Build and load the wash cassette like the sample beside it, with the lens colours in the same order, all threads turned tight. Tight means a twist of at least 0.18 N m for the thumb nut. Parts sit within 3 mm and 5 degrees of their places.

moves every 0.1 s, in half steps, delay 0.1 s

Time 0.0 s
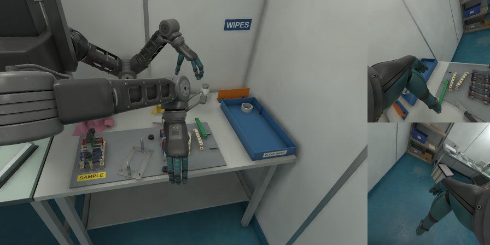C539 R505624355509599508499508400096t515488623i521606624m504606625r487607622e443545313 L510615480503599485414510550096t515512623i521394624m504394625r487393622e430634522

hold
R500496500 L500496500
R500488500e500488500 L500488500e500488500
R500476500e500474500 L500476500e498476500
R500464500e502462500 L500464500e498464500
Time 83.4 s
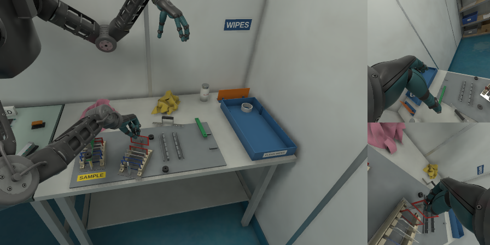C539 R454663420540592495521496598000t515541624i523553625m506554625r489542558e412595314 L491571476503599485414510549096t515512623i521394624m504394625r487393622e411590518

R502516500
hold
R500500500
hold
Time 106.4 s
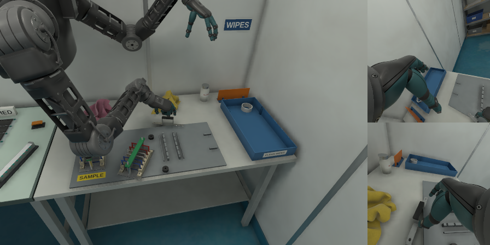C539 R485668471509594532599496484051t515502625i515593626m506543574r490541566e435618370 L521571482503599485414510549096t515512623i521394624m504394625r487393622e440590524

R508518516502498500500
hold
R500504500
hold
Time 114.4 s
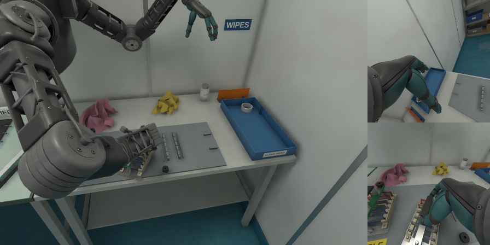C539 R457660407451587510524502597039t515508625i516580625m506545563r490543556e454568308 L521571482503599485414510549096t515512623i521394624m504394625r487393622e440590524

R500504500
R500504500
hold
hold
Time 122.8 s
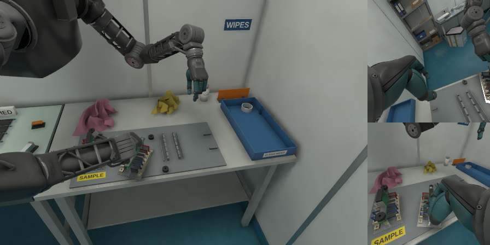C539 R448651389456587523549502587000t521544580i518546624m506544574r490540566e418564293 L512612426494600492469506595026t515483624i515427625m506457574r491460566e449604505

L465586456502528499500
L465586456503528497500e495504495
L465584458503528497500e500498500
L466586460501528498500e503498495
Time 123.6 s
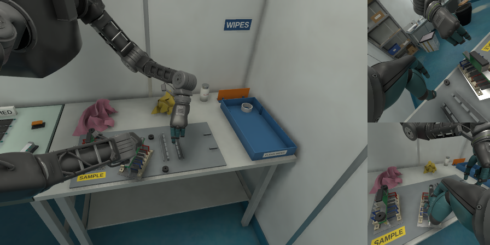C539 R448651389456587523549502587000t521544581i518548625m506544574r490540566e418564293 L497649407496600498511503599025t515481624i515425625m506457574r490460566e446607499

L466580460501526498500
L472570466501522498500
L478556475501516498500
L485542483499510498500
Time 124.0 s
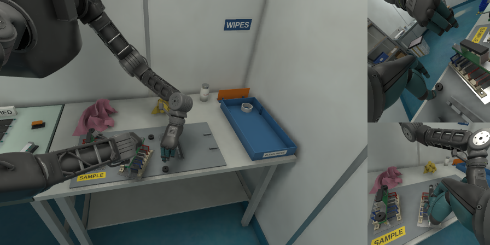C539 R448651389456587523549502587000t521544581i518548625m506544574r490540566e418564293 L490667399498600500529501596025t515481624i515425625m506457574r490460566e445608490

L493530491499506498500
L497516497
hold
L500500500
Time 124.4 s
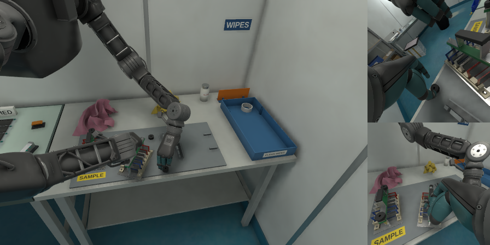C539 R448651389456587523549502587000t521544581i518548625m506544574r490540566e418564293 L487674397499600500535501594025t515481624i515425625m506457574r490460566e445608486

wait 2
L502506499
L506514498501500502500
L505522496
L503526497
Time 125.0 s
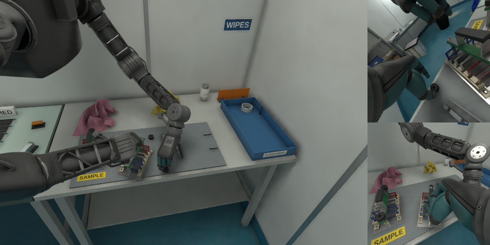C539 R448651390456587523549502587000t521544581i518548625m506544574r490540566e418564293 L488675397498600500534501594025t515481624i515425625m506457574r490460566e445608485

L500528500
L500526500
L500520500
L500514500
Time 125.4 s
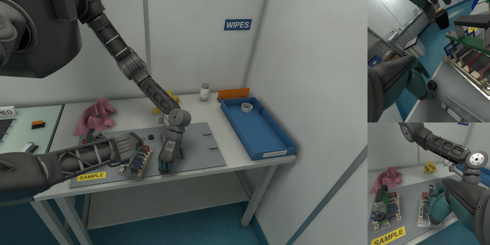C539 R448651390456587523549502587000t521544581i518548625m506544574r490540566e418564293 L488681396498600500534501594025t515481624i515425625m506457574r490460566e445608482

L500508500
hold
L500500500
hold
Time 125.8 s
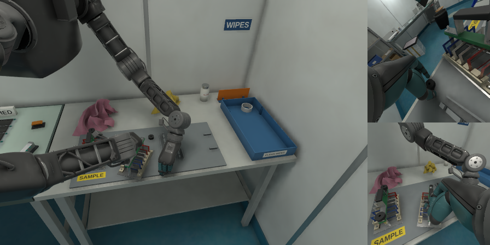C539 R448651389456587523549502587000t521544581i518548625m506544574r490540566e418564293 L488683396498600500534501594025t515481624i515425625m506457574r490460566e445608481

Lt500496500i500503500
Lt500495500i500504500
Lt500495500
Lt500496500i500504500
Lt500496500i500504500
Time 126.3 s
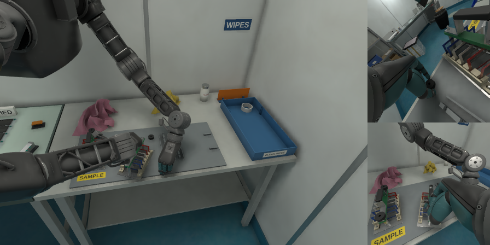C539 R448651389456587523549502587000t521544581i518548625m506544574r490540566e418564293 L488683396498600500534501594019t515476624i516428625m506457574r490460566e445608481

Lt500496500
Lt499495500i499504500
Lt499495500i499504500
Lt500495500i500504500
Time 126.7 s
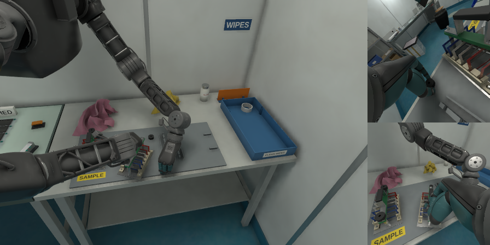C539 R448651389456587523549502587000t521544581i518548625m506544574r490540566e418564293 L488683396498600500534501594013t515473625i515432625m506457574r490460566e445608481

Lt501496499i501503499r500500499
Lt501492497i501507498m500500497r500500497
Lt501490496i501510497
L500500500500502500500t501491497m500500497r500500497
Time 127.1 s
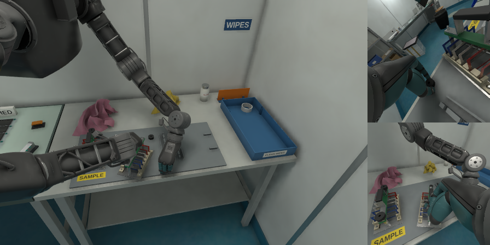C539 R448651389456587523549502587000t521544581i518548625m506544574r490540566e418564293 L488683396498600500534501594011t515471624i515433625m506456573r490460564e445608481

R501496502503502497500 L500490500t500491498m500500497r500500497
R501492504506502492500 L500476500m500500497
R502492506508504485500 L499460502500502500500m500500497r500500497
R502494508511506480500 L495446505500506500500
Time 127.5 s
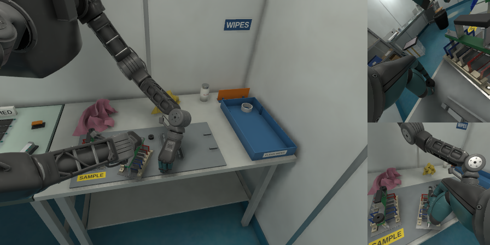C539 R449650390460588526550497587000t521544581i518548625m506544574r490540566e416564293 L488680396498600500535501594011t515471624i515434625m506456569r490460561e445608482

R503494512516506477500 L489434512500516500500t501490498m500500497r500499497
R503496512520508474500 L483430519500526500500
R502498514521510471500 L478436525500532500500m500500497r500499498
R501500512519510470500 L476450525501534502500
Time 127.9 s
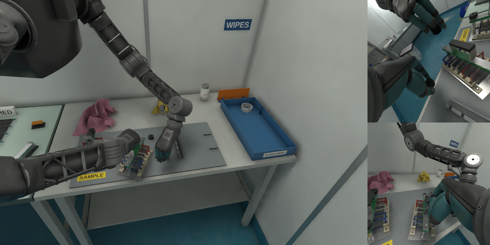C539 R450649393478590538552477582000t521544581i518548625m506544574r490540566e411564291 L486665400499600500548500588011t515471624i515433625m506456566r490459558e447607488

R503502512515508471500 L476466525501532502500m500499498r500499499
R503502510514506475500 L479476521501528502500
R503502510512506478500e455532509 L483480519500526500500
R503502510512508476500e449536512 L483482519500526500500m500499499r500499499
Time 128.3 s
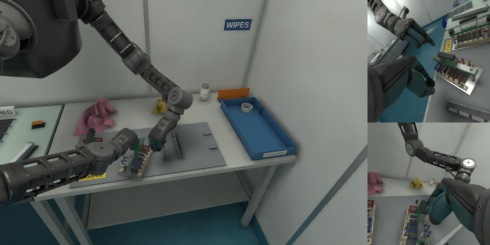C539 R451649396498587549550458576000t521544581i518548625m506544574r490540566e401569292 L481658405498600500567501574011t515471624i515433625m506455563r490458557e449606492

R505504509511508474500 L479484521501526502500
R501506510513508473500 L477488523501530502500
R503506512513508471500 L476488525500532500500
R505508509511508472500e421556545 L474488526500534500500
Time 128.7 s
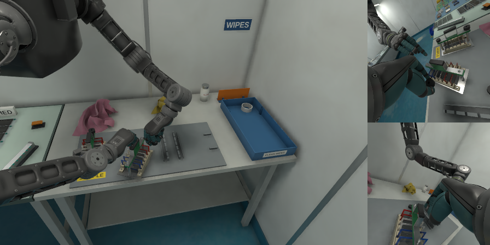C539 R453650399517581557544442569000t521544581i518548625m506544574r490540566e389578295 L476655410498600500582501558012t515471624i515433625m506455563r490457556e450604494

R502508508510506476500e428550547 L474490526501536502500e514488513
R501512504505506482500e445540540 L474494526501536502500e521482515
R503514503503504489500e466528533 L476496525500534500500e524478518
R501512504503502495500 L474498526500534500500e524474518
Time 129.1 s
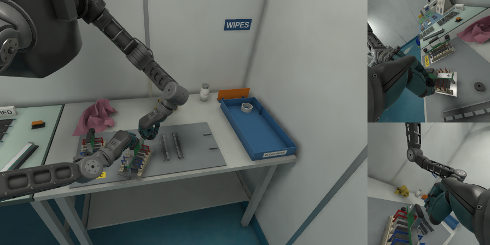C539 R454652400532573560537432563000t521544581i518548625m506544574r490540566e374588305 L470653416498600501594501535012t515471624i515433625m506455563r490457556e453602497

L474502526501534502500e518480514
L474504526501534502500e509490510
L475506524500534500500
L477512523500530500500
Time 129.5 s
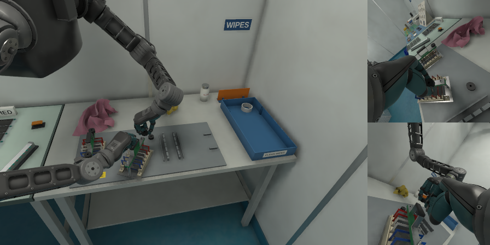C539 R454653401533572561536431562000t521544581i518548625m506544574r490540566e372591307 L465653421498600501600502509012t515471624i515433625m506455563r490457556e457598500

R500500500 L483516519500524500500
L487518514501516502500
L491522507501510502500
L497518503
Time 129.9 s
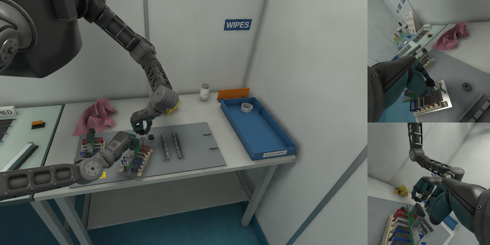C539 R454653401533572561536431562000t521544581i518548625m506544574r490540566e372591307 L461657425498600501600502493012t515471624i515433625m506455563r490457556e457598501

hold
hold
L500500500
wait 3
R502500499
hold
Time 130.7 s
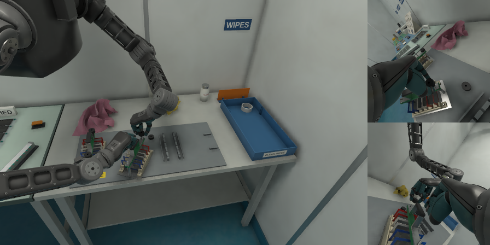C539 R454653401533572561536431562000t521544581i518548625m506544574r490540566e372591307 L461659425498600501600502492012t515471624i515433625m506455563r490457556e456599501

hold
hold
L500502500499500498500
L501504502501498498500
L499506504501498498500
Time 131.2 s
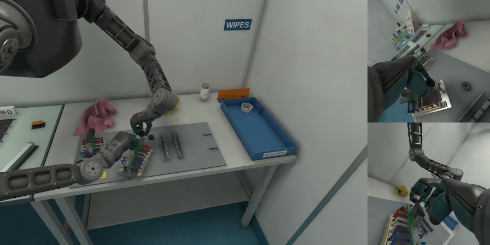C539 R454653401533572561536431562000t521544581i518548625m506544574r490540566e372591307 L461659425499600501600501492012t515471624i515433625m506455563r490457556e456599501

L499508502
L500510500
L500510500
L500510500
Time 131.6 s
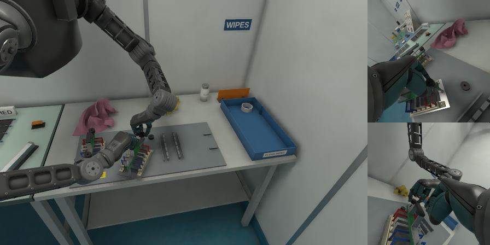C539 R454653401533572561536431562000t521544581i518548625m506544574r490540566e372591307 L461661426499600501600501493012t515471624i515433625m506455563r490457556e456599501

L500512500
L500510500
L500506500
L500504500
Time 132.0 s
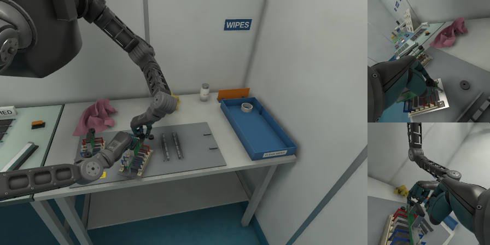C539 R454653401533572561536431562000t521544581i518548625m506544574r490540566e372591307 L461663426499600502600501493012t515471624i515433625m506455563r490457556e455599501

L500504500
L500504500
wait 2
R501502502
R499510504500498500500
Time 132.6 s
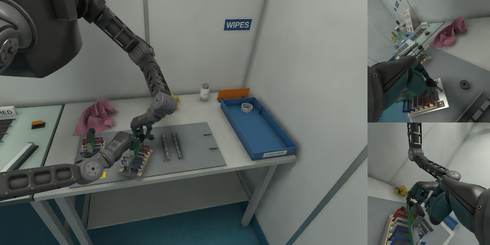C539 R454653401533572561536431562000t521544581i518548625m506544574r490540566e372591307 L461664426499600501600501493012t515471624i515433625m506455563r490457556e455600501

R500520506500496500500
R499520504
R499516502500498500500
R500514500
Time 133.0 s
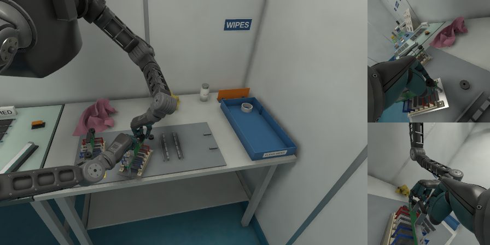C539 R454656402532572561535431563000t521544581i518548625m506544574r490540566e373593309 L461664426499600502600501493012t515471624i515433625m506455563r490457556e455600501

R502514499
R500516500
Ri500497499
hold
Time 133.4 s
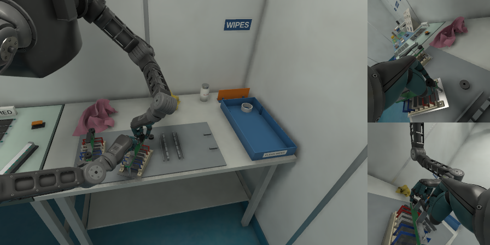C539 R454658402532572562535430563000t521544581i517551626m506544574r490540566e373594310 L461664426499600501600501493012t515471624i515433625m506455563r490457556e455600501

R500514500i500495498
Ri500494498
Ri501494498
Ri501491497 Lt500493498i501507498
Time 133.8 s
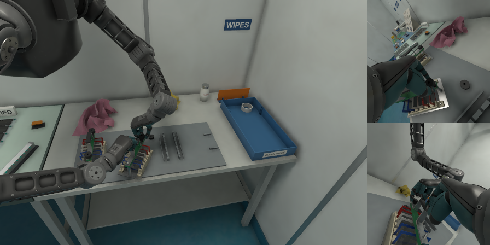C539 R454658402532571562534430563000t521544581i516552626m506544574r490540566e373594310 L461664426499600501600501493012t515471624i515433625m506455563r490457556e455600501

R501516502i501494498 Lt500498500i500502500
R501518502i501493498 Lt500501500i500499500
Lt500502500i500498500
Ri501490497 Li500499500
Ri501491497
Ri502489496 L499500498
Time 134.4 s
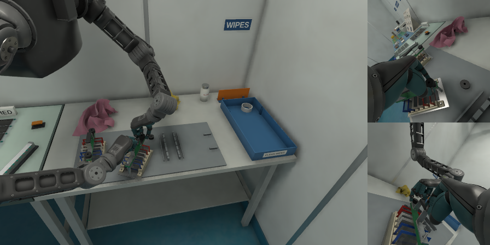C539 R454658402532571562534430562000t521544581i516552626m506544574r490540566e373594310 L461664426499600501600501493015t515473625i515431625m506455563r490457556e455600501

L497498482
L497496468498500501500
Ri501491497 L511496474t500502500i500501500m500501503r500501503
Ri501491497 L523498493m500502507r500501505
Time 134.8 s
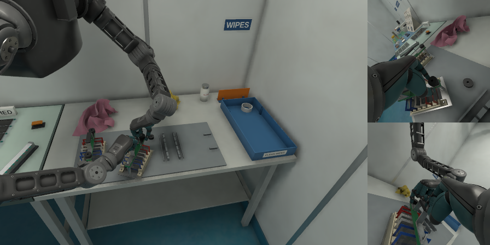C539 R454657402532571563534430562000t521544581i517549625m506544574r490540566e373594310 L461664422499600501600501493015t515473624i515431625m506455563r490457556e455600497

Ri502490496 L511500518m500502507r500501505
L493500535m500500506r500501506
Ri502489496 L498500546m500500505
Ri501489496 L509502547i501503500m500500502r500501503
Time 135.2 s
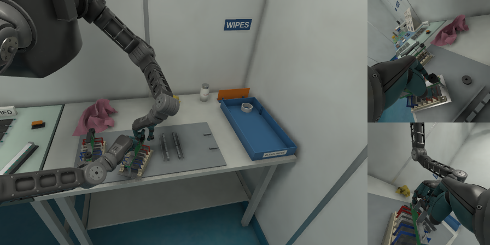C539 R454658402532571562534430562000t521544581i517551626m506544574r490540566e373594310 L463663423499600500600501493017t515475624i514429626m506457570r490459562e456599499

R500516500i502486495 L482500532m500500502
L447500513i501508499
L459502487500500500500i500503500r500500501
L493500467i500500499
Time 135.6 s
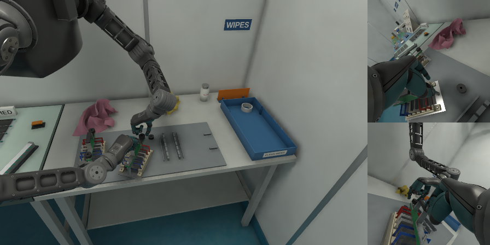C539 R454657402532571563534430562000t521544581i517549625m506544574r490540566e373594310 L458663430499600500600501493016t515476625i515432625m507457573r490459565e453600506

Ri502488495 L496500455t496495499i500499500
L485502454t492495499
L511502466t491490498
L546500487t495489498
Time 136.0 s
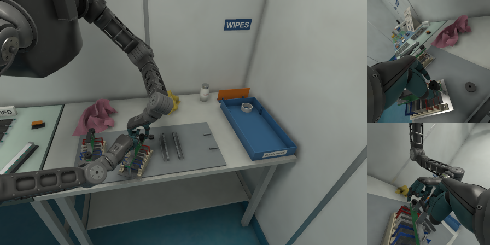C539 R454657402532571563534430562000t521544581i517549625m506544574r490540566e373594310 L457663423500600501600500494023t517482625i515432625m507457573r490459565e454601500

L542498515t500497500m500500501
L506500536t502501501
L498502544
L509502547
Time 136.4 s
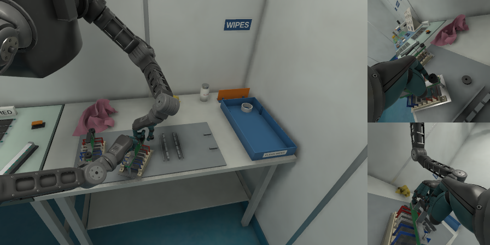C539 R454658402532571562534430562000t521544581i517550625m506544574r490540566e373594310 L463663423499600500600501493015t513473624i514429626m507457574r490459565e455600499

L483500530t501501500i501505499
Ri503485494 L447500511i501507499
Ri503485494 L459502487i500502500
L493502467
